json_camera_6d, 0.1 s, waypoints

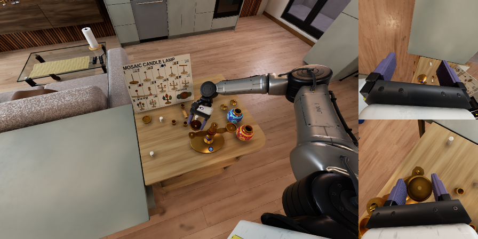R 82 23 663, -34 91 26, -88 -40 25, 57. L -405 232 212, 0 54 84, -35 -79 51, 94. Base. Camera 748, 0 -54 -84
{"right": {"position": [0.082, 0.023, 0.663], "rotation": [-0.332, 0.142, -0.933, -0.882, -0.399, 0.253], "gripper": 0.057}, "left": {"position": [-0.405, 0.232, 0.212], "rotation": [-0.937, 0.293, -0.188, -0.348, -0.790, 0.505], "gripper": 0.094}, "base": [0.000, 0.000, 0.000]}

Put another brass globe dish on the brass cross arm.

{"right": {"position": [0.071, 0.043, 0.650], "rotation": [-0.332, 0.142, -0.933, -0.881, -0.399, 0.253], "gripper": 0.047}, "left": {"position": [-0.405, 0.232, 0.212], "rotation": [-0.939, 0.290, -0.184, -0.344, -0.792, 0.505], "gripper": 0.094}, "base": [0.000, 0.000, 0.000]}
